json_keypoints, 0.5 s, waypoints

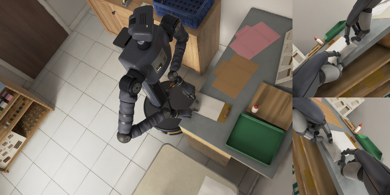R 339 -115 797, 15 12 -98, 77 61 19, 0, tips 33 78 95, 28 112 121, 6 40 64, -10 38 58, -22 37 54. L 287 11 791, 28 -4 -96, -95 11 -28, 0, tips 32 -78 95, 29 -117 119, 5 -40 64, -10 -38 58, -22 -38 54. Base. Camera 717 -478 2454, -40 18 -90, 81 53 -25
{"right": {"points": [321.2, -130.0, 914.9, 331.7, -121.5, 795.2, 347.1, -109.3, 799.1], "thumb": [32.8, 77.6, 94.6], "index": [28.0, 111.9, 120.6], "middle": [5.6, 40.5, 64.1], "ring": [-9.5, 37.9, 58.4], "little": [-22.0, 37.3, 54.4]}, "left": {"points": [253.9, 15.7, 905.9, 277.6, 11.9, 787.9, 296.6, 9.8, 793.5], "thumb": [32.4, -78.2, 94.6], "index": [28.9, -116.8, 118.7], "middle": [5.1, -40.4, 64.2], "ring": [-10.2, -37.9, 58.3], "little": [-22.3, -37.5, 54.4]}, "base": [0.0, 0.0, 0.000]}

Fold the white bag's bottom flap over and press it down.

{"right": {"points": [299.5, -129.5, 911.3, 307.5, -122.7, 791.3, 323.0, -110.5, 794.7], "thumb": [33.7, 78.4, 94.7], "index": [29.1, 100.4, 124.0], "middle": [5.5, 40.5, 64.0], "ring": [-9.5, 38.0, 58.2], "little": [-21.6, 38.0, 54.5]}, "left": {"points": [232.3, 15.8, 902.2, 254.7, 13.2, 783.9, 273.8, 11.1, 789.3], "thumb": [33.3, -78.6, 94.4], "index": [27.4, -97.0, 124.5], "middle": [5.0, -39.9, 64.0], "ring": [-10.3, -37.9, 58.2], "little": [-22.1, -37.5, 54.3]}, "base": [-0.2, 0.0, 0.000]}
